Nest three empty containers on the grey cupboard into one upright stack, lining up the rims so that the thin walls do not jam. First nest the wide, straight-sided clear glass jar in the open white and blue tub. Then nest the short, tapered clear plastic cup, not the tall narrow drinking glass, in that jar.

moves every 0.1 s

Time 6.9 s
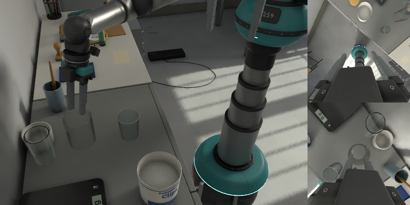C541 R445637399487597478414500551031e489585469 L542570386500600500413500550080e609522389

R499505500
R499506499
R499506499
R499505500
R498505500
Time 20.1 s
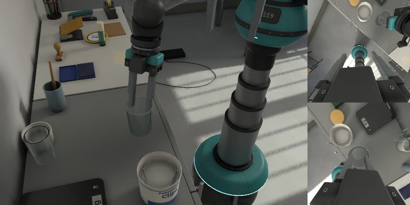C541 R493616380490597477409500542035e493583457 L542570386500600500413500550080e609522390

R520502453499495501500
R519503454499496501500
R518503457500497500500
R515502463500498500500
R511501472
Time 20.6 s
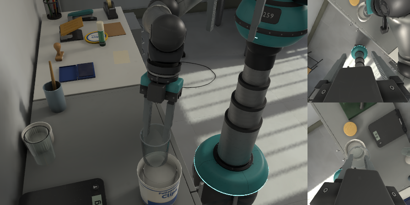C541 R503618357491597477407500536035e508578436 L542570386500600500413500550080e609522390

R507501482
R503501491
hold
hold
hold
R500500500
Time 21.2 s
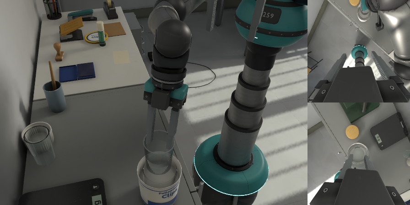C541 R505618352491597476407500536035e512576432 L542570386500600500413500550080e609522390

R500502500
R501510501
R502519502
R502528501e499513505
R501533500e500514505
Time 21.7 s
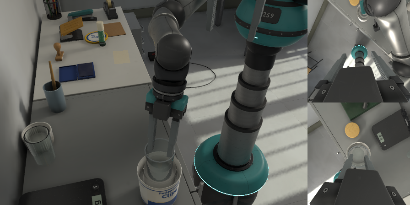C541 R506627352491597476407500536035e512580433 L542570386500600500413500550080e609522390

R500535500e502515504
R500534500500499500500
R500530500
R500526501
R500519500
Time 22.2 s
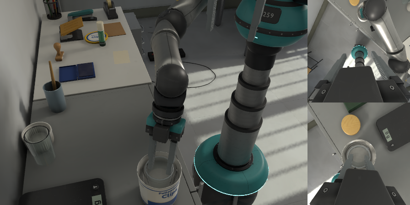C541 R505644352491597476406500535035e514588434 L542570386500600500413500550080e609522389

R500513500
R500510500
R500508500
R500504500
R500501500
hold
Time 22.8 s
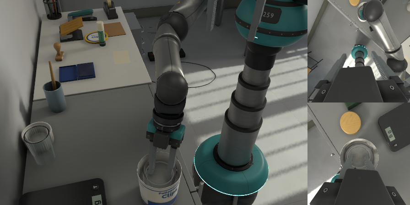C541 R506648352491597476406500535035e515590434 L542570386500600500413500550080e609522389

R500501500
R500501500500500500490
hold
R500500500500500500495
hold
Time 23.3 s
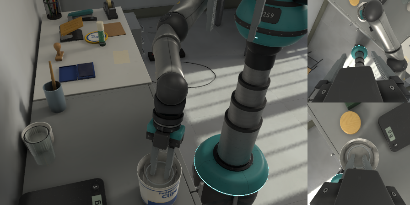C541 R506648352491597476406500535024e515590434 L542570386500600500413500550080e609522389

R500498500
R500488500
R500476500
R500465501
R501461503
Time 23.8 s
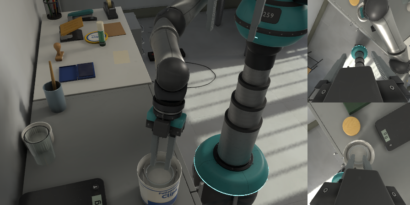C541 R506636353491597476406500535024e513587434 L542570386500600500413500550080e609522389

R502466505
R502477506
R502488504
hold
hold
hold
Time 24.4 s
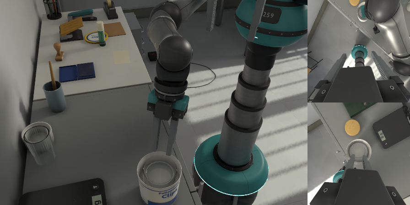C541 R506628355491597476406500535024e510583435 L542570386500600500413500550080e609522389

R502494505500500500540
R504486510500501500540
R506479517500501500540e486494512
R508474521500500500540
R508473521500499500536
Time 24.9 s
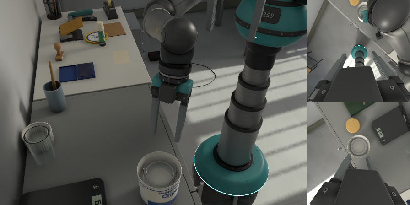C541 R509619361490596476407500536053e505581440 L542570386500600500413500550080e609522389

R508475519
R507481515
R504487511
R502494506
hold
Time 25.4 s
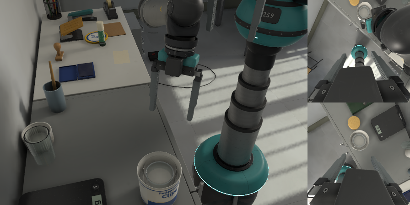C541 R512610368491596475406500535080e501579443 L542570386500600500413500550080e609522389

R500500500
hold
hold
hold
hold
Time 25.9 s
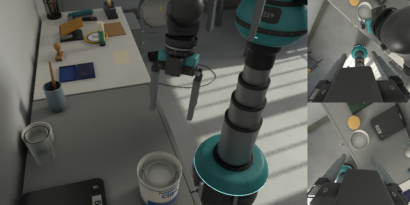C541 R512610369491597476406500535080e501579443 L542570386500600500413500550080e609522389

hold
hold
hold
hold
hold
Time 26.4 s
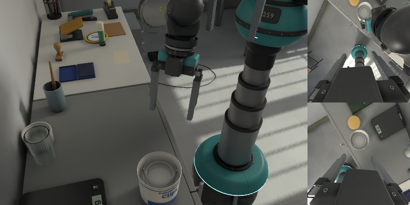C541 R512610369491597476406500535080e501579443 L542570386500600500413500550080e609522389

done
